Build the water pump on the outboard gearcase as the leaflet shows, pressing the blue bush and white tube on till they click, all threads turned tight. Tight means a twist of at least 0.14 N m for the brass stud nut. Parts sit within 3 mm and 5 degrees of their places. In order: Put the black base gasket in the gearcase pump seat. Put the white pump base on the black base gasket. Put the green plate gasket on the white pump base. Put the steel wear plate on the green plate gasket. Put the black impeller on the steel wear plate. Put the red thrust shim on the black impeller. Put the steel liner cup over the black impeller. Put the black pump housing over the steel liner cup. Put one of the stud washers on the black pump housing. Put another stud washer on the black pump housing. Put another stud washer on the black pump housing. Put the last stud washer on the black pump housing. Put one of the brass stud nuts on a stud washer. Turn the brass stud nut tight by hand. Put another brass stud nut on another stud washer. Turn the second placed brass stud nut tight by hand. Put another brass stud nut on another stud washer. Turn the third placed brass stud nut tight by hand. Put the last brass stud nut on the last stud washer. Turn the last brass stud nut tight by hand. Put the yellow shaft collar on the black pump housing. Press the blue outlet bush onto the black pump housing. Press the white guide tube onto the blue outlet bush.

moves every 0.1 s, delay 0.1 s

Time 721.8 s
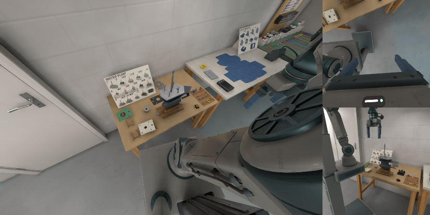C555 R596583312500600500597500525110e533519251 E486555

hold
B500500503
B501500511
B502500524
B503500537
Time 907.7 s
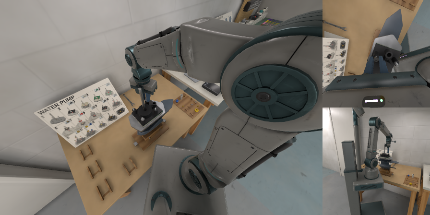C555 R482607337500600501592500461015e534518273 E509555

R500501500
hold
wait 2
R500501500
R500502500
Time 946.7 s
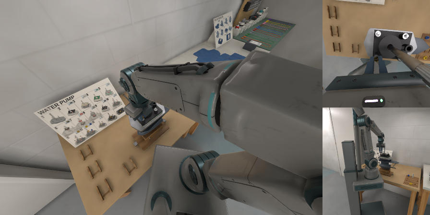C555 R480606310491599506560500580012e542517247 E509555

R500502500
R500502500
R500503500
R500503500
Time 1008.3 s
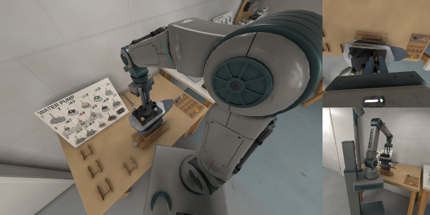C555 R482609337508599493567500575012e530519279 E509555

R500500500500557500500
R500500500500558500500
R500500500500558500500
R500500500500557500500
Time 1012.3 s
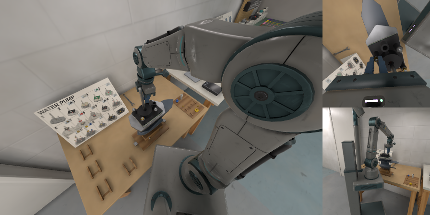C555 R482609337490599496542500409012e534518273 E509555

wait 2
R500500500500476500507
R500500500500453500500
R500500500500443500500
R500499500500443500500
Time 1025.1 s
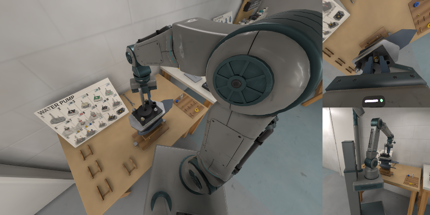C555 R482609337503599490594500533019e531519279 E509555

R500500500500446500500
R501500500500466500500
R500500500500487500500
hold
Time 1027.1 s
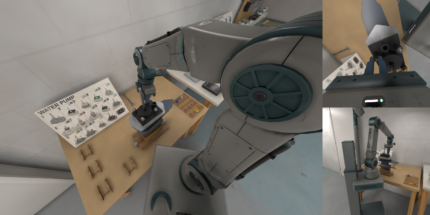C555 R482610337490599496542501409012e534518273 E509555

R501500500500476500507
R501500500500455499500
R500500500500445499500
R500500500500443500500
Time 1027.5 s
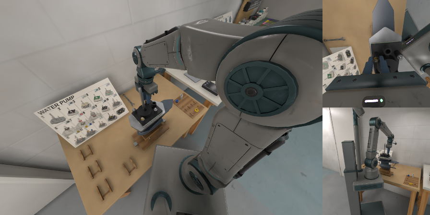C555 R482610337493599492576500435019e533518275 E509555

R500500500500442500500
R500500500500442500500
R500499500500442500500
R501500500500443500500
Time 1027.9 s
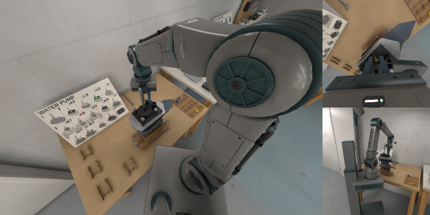C555 R482610337501599490599500513019e531519278 E509555

R500500500500443500500
R500500500500446500500
R500500500500466500500
R500500500500487500500
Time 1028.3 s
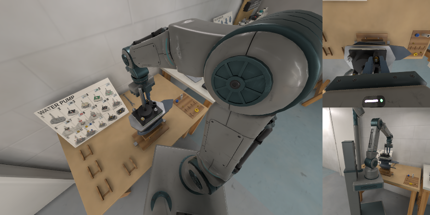C555 R482610337508599494561500579019e531519279 E509555

hold
hold
R501499499500524500489
R500499499500547500500
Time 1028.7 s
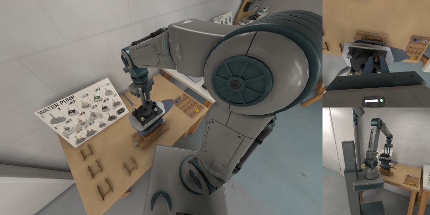C555 R482610337508599494560500580019e531519279 E509555

R500500500500557500500
R500500500500557500500
R500500500500558500500
R500499501500558500495
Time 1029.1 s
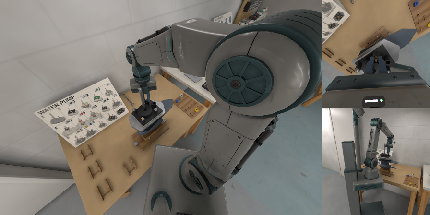C555 R482610337501599490599500511012e531519279 E509555

R500499501500557500504
R501499501500557500500
R501499500500558500500
R501499500500554500500
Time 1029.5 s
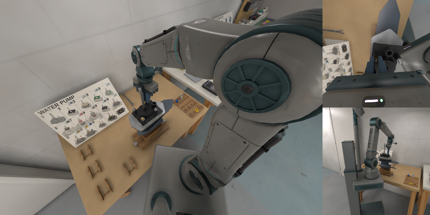C555 R482610337493599492575500433012e533518276 E509555

R501499500500534500500
R501499500500513500500
hold
hold
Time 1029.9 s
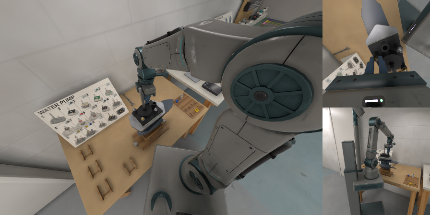C555 R482610337490599496541501409012e535518273 E509555

R501499500500476500510
R501499500500453500507
R501500500500442499500
R500500500500442499500
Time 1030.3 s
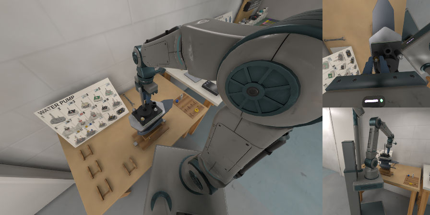C555 R482609337493599492575500434019e534518275 E509555

R500500499500442500500
R500500500500443500500
R501500500500443500500e493502503
R500500500500442500500
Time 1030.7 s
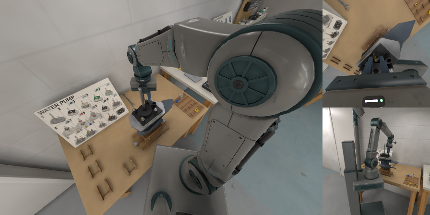C555 R482609337501599490599500512019e532519278 E509555

R500500500500442500500
R501500501500447500500
R501500500500466500500
hold
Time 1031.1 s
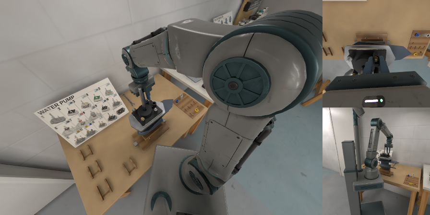C555 R482609337508599494562500579019e530519278 E509555

R500500500500498500500
hold
hold
R500500499500523500489
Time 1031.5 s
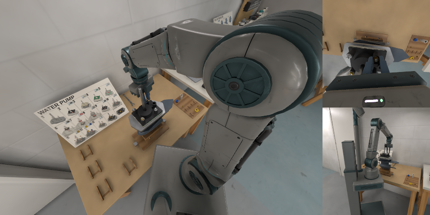C555 R482609337509599494558500582019e530519278 E509555

R500500499500547500500
R500500500500557500500
R500499500500557500500
R500499500500557500495
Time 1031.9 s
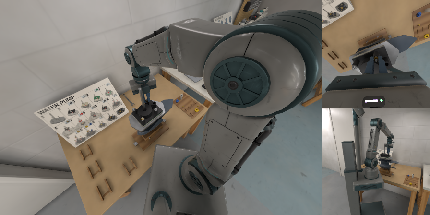C555 R482609337503599490595500532012e530519278 E509555

R500499500500558500504
R500499500500558500500
R500499500500557500500
R501499500500557500500
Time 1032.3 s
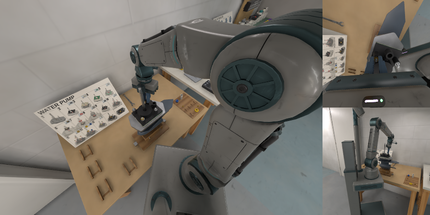C555 R482609337495599491587500451012e532518276 E509555

R501499500500554500500
R501499500499536500500
R500500500500490500490
hold
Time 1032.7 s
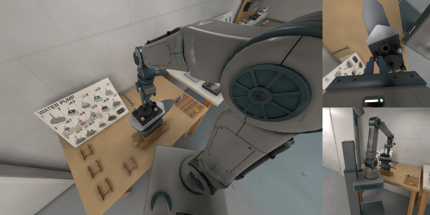C555 R482609337490599495545501411013e534518273 E509555

hold
hold
hold
R501500500500504500500
R501500500500507499500
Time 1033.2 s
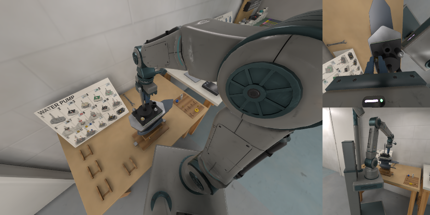C555 R482609337491599494561501421012e534518274 E509555

R501500500500506499500
hold
R501500500500502500500
hold
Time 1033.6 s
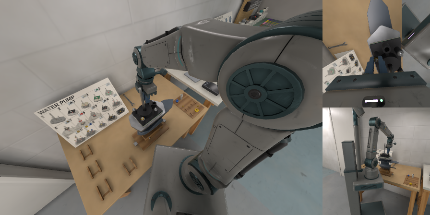C555 R482609337492599495556500417012e534518274 E509555

R501500500500502500511
hold
R500498500
R501491500
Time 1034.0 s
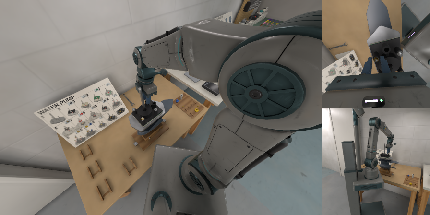C555 R482609337491599495555500416023e534518274 E509555

R503483501500499500500
R511479506500492500500
R520480512500485500500
R529492517500482500500
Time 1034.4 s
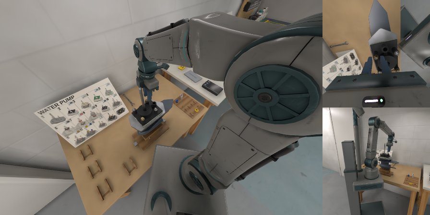C555 R485603339492599494561500421023e535518272 E509555

R535505520500481500500
R537514522500481500500
R536518523500481500500
R534520522500480500500
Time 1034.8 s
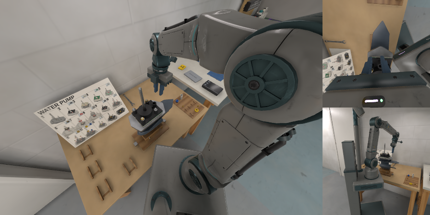C555 R499605348493599492580501440023e536518275 E509555

R533522523500480499500
R532524523500480499500
R530525523500481500500
R528527523500481500500
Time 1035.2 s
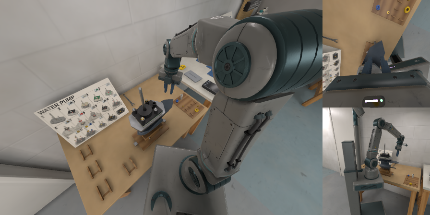C555 R513614357497599490594500466023e535520284 E509555

R527528522501481500500
R526530521501481500500
R526532520500481500500
R524534519500480500500
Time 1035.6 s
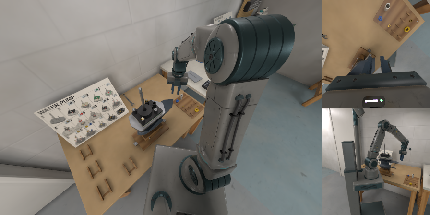C555 R524627367499599490600500493023e535524295 E509555

R523535518501480500500
R523535516501481500500
R523536515500481500500
R522537515500481500500
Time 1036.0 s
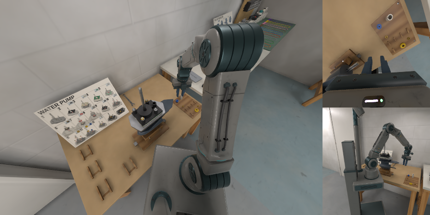C555 R534642374502599490598500522023e536530308 E509555

R521537514501481500500
R520537513501481500500
R518539512501481500500
R515541510500481500500
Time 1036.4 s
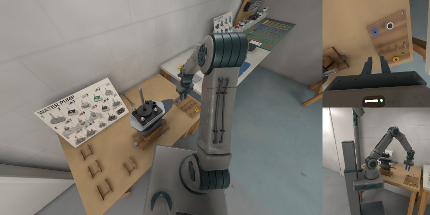C555 R543658380505599491588500548023e540538320 E509555

R511541507500483500500
R506534504501490499500
R502525501
R499513500
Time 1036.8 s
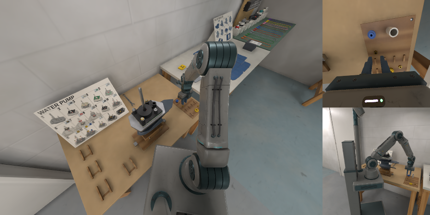C555 R547673382507599492576500564023e543547330 E509555

R500505500500500500500
hold
hold
R500502500500499500500
R500506500500497500500
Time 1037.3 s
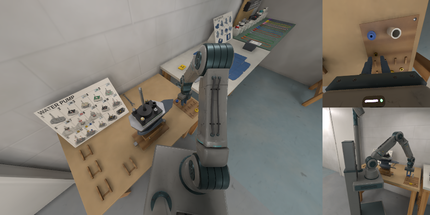C555 R547676382507599492576500565023e543549331 E509555

R500511499500495500500
R500513499500494500500
R500512499500495500500
R500509500
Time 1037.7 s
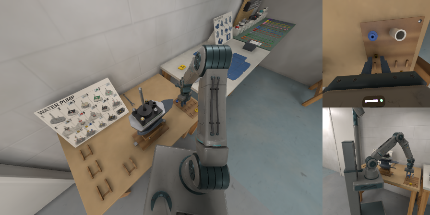C555 R547680382508599493572500569023e543551333 E509555

R500507500
R500505500
R500504500
hold
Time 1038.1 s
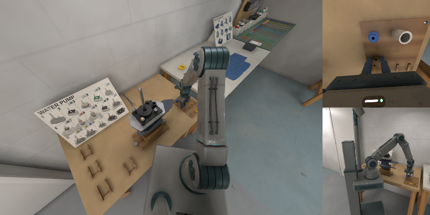C555 R547683382508599493571500571023e543553335 E509555

R500501500
hold
hold
R500500500500500500487
hold
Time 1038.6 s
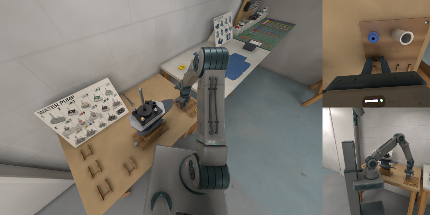C555 R547684382508599493571499571023e543554335 E509555

hold
R500500500500500501497
hold
R501500500500500500500
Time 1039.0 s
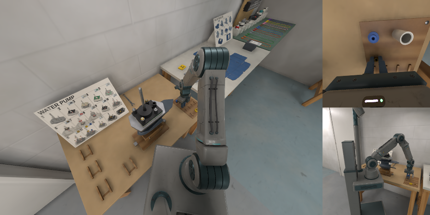C555 R547684382507599493571500571012e543554335 E509555

hold
hold
R500491500
R499481500500499500500
R496471499500495500500
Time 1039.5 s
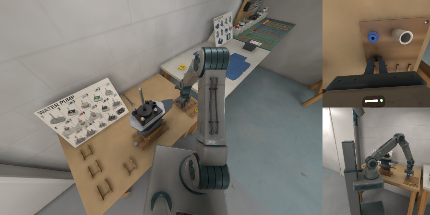C555 R547683382507599493571500571012e543553334 E509555

R492465498500490500500
R484460497500486500500
R475457496500483500500e489476475
R469457496499482500500
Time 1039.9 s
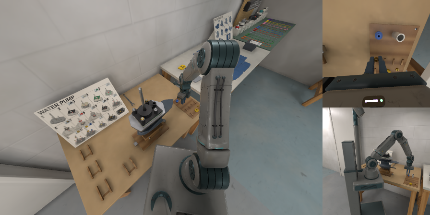C555 R543668381508600494561500579012e543544327 E509555

R467458496499482500500
R467459495500482500500
R465461493500482500500
R462463491500482500500
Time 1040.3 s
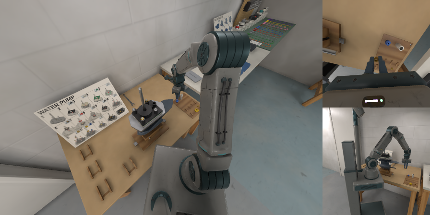C555 R530650380510599496538500593012e538535316 E509555

R461466489500482500500
R461467487500482500500
R460469486499482500500
R459471484499482500500
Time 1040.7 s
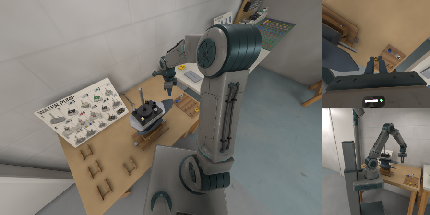C555 R514635375511599499512499599012e535529307 E509555

R458473483500482500500
R457474481500482501500
R457475481500482501500
R458476479500482500500
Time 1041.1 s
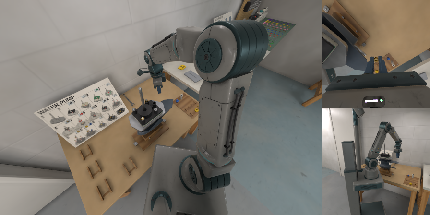C555 R496623368510599502486500599012e532526300 E509555

R459476477500482500500
R460477474500482500500
R463478471499483500500
R466478466499482500500
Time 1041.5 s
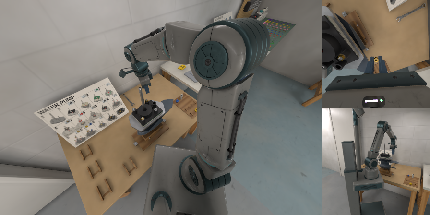C555 R478613358510599505460500592012e528524295 E509555

R471478462500482500500
R479480457500482500500
R487483453500482501500
R494487450499482500500
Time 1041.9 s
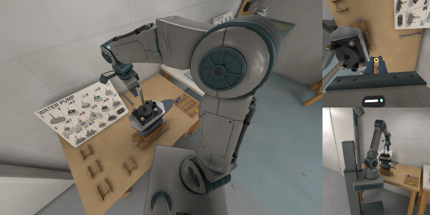C555 R466604342509599507437500578012e528521286 E509555

R500490451499482500500
R504499468500483500500
R508508487500485500500
R507513500499490500500
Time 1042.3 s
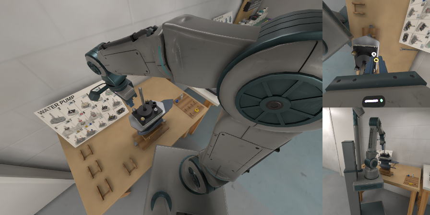C555 R465601324506599509419500559012e533518273 E509555

R504513503
R502508501500499500500
hold
R500500500
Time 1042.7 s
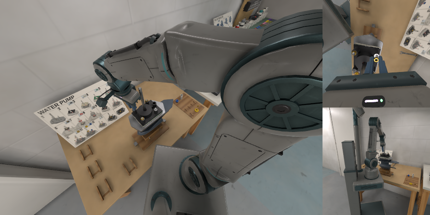C555 R467605324505599509414500551012e533518272 E509555

hold
hold
R500501501
R500502501
hold
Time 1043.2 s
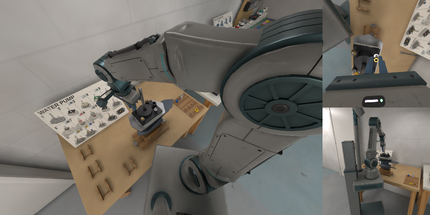C555 R467606324505599509414500551012e533518272 E509555

R500502500
hold
R500502500
R500503500
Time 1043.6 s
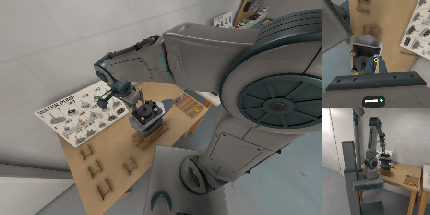C555 R467607324505599509414500551012e533518273 E509555

R500503500
R500503500
R500503500
hold
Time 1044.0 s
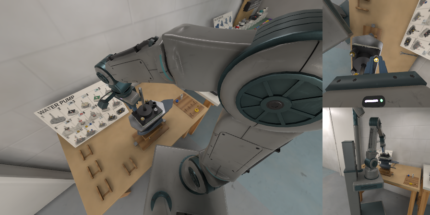C555 R467608324505599509414500551012e532518273 E509555

R500501500
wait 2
R501501500500523500500
R501500500500546500500
R501500500500556500500
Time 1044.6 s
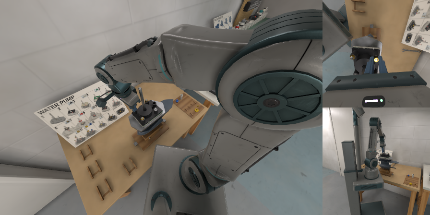C555 R467608324507599508427500569012e532518274 E509555

R500500500500556500500
R500500500500556500500
R500500500500557500500
R500500500500557500500
